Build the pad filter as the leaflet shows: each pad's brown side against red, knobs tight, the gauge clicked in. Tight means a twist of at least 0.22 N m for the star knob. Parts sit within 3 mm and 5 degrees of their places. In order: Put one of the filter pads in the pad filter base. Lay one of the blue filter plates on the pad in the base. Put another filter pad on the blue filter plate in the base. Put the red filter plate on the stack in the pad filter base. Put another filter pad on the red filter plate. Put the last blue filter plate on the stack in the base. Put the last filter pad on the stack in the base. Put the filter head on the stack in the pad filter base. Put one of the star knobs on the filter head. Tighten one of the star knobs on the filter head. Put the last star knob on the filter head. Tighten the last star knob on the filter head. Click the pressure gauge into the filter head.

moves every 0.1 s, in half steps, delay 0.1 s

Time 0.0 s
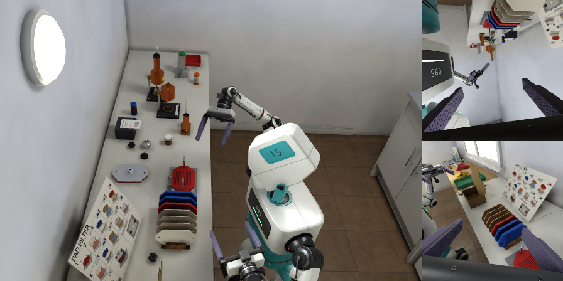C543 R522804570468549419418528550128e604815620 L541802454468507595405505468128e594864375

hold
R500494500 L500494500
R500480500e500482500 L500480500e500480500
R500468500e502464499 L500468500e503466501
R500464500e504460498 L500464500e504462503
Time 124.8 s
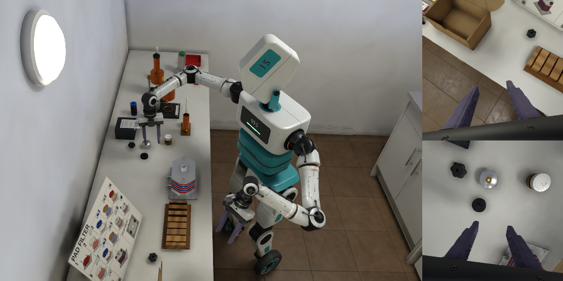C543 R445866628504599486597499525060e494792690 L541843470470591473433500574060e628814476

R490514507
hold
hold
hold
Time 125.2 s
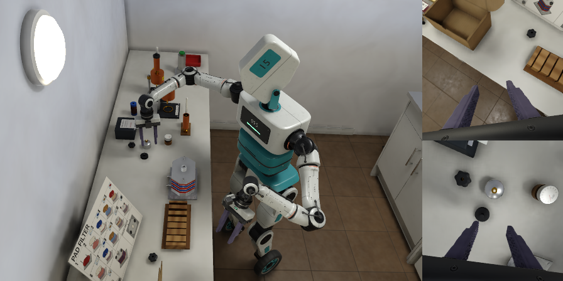C543 R443869629504599488597500526060e494793690 L541843470470591473433500574060e628814476

B503500500
B511500500
R498500500 B517500500
B514500500
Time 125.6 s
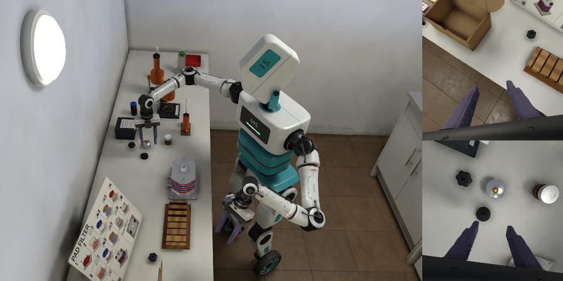C543 R441868628503599488597500526060e491793688 L539843468470591472433500574060e625814474

hold
hold
hold
hold
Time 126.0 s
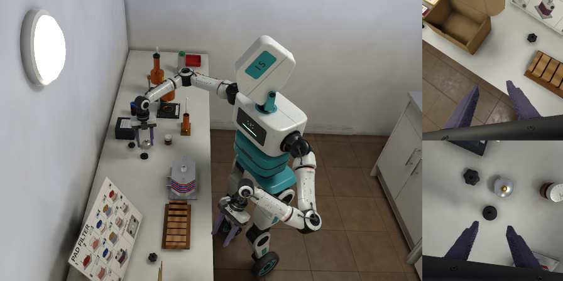C543 R438868627504599488597500526060e489793687 L537843467470591473433500574060e623814473

hold
hold
hold
R483502515502496500500
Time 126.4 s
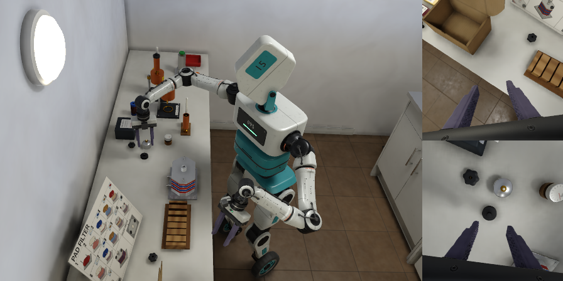C543 R438868627504599488597500526060e490793687 L537843467470591473433500574060e624814473

R462504530506494502500
R443502545508490502500
R431502556510488505500
R428512560512488505500
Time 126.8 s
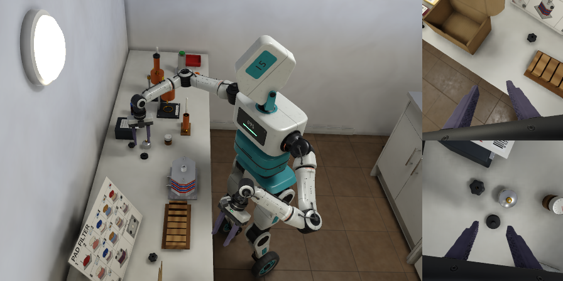C543 R429869634503600492595500531060e487794683 L537843467470591473433500574060e624814473

R433524554512488505500
R449530541508492504500
R468530526506494504500
R485518513
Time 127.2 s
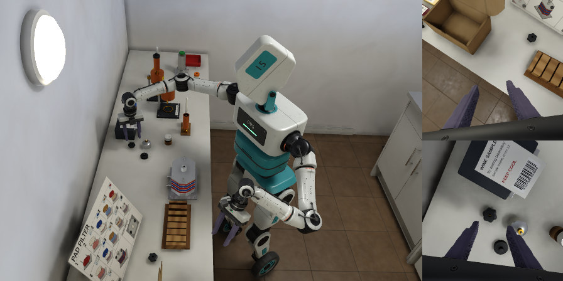C543 R417874644501600499592499538060e484796675 L537843467470591473433500574060e624814473

R496506504
hold
hold
R496518498
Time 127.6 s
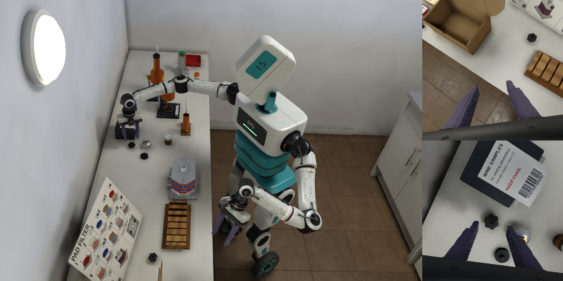C543 R415876645500600500592500539060e484797675 L537843467470591473433500574060e624814473

R494534498
R496546498
R500550498
R500544498
